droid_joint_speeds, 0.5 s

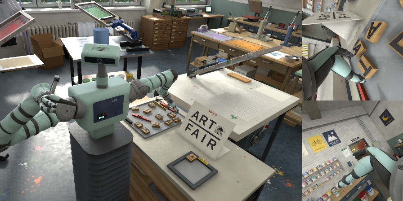R joints 30 82 29 132 66 -83 147, 394 -345 678, 88 48 3, 44 -82 35, 81, tips 13 -10 103, 18 89 104, 3 90 105. L joints -8 99 -117 83 76 84 -22, -80 694 59, -4 32 -95, -99 -13 0, 71, tips 12 2 105, 17 -81 106, 4 -81 105. Torso joints 360. Base. Camera 1043 -560 1083, -65 58 -49, 63 77 9

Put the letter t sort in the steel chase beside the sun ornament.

[0.00, 0.00, 0.00, 0.00, 0.00, 0.00, 0.00, 0.00, 0.000, 0.000, 0.000, 0.000, 0.000, 0.000, 0.000, 0.000, 0.000, -0.01, -0.12, 0.03, -0.06, 0.10, -0.04, -0.04, 0.12, 0.000, 0.000, 0.000, 0.000, 0.000, 0.000, 0.000, 0.000, 0.000, 0.000, 0.000, 0.000, 0.000]
